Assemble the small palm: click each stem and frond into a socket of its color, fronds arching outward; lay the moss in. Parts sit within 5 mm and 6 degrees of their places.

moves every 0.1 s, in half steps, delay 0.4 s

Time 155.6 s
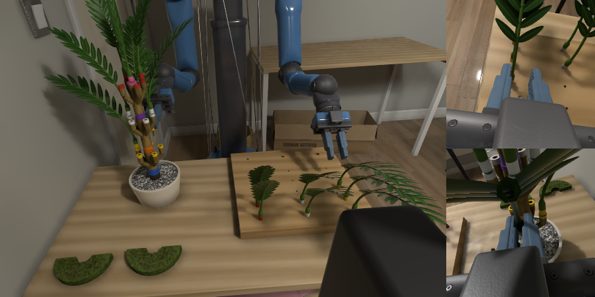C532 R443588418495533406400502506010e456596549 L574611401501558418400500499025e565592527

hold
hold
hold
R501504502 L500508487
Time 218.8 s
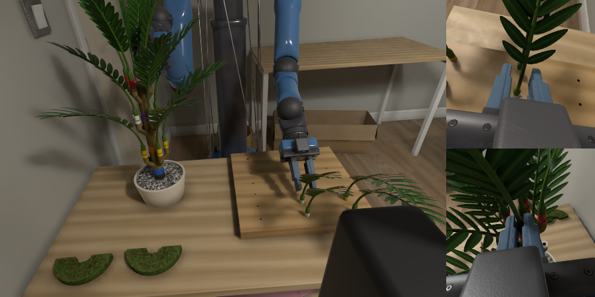C532 R448546411494535406400499507010e454591513 L547618379505558418400501495025e555581505

R499498498
R500496500
R501498502
hold
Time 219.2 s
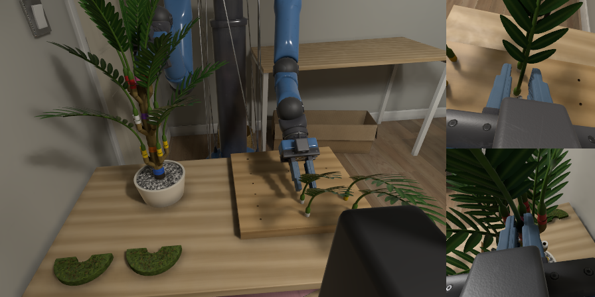C532 R448546411494536407400500507010e454590511 L546619379505558419400501495025e555581506

hold
hold
R501498502500500500500
hold
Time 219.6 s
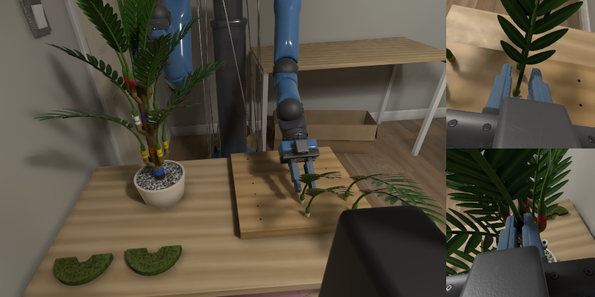C532 R448547410494539408400500507010e453589509 L546619379505558419400501495025e555581506

hold
hold
R500498500500500500512 L501500502500500500474
hold
hold
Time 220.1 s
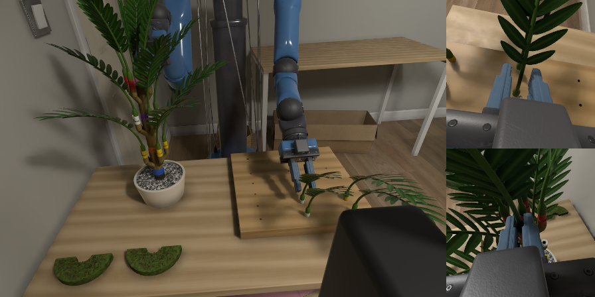C532 R448547410494539408400500507010e453589509 L546619379505558419400501495025e555581506

L500500500
hold
hold
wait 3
L501498502496500501500
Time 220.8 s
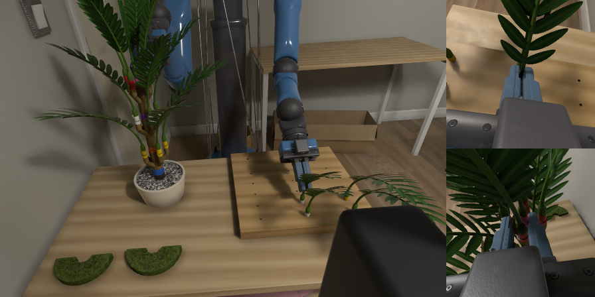C532 R448546410494539408400500507022e453589509 L546619379505558419400501495005e555581506

R501500502 L501492504492500502500
R501494518502500499500 L501476504
R503486537 L501458502
R500486540500498500500 L499452502500502500500
R498496534500494500500 L495458504500504500500
R494514529500484500500 L488470514500512500500
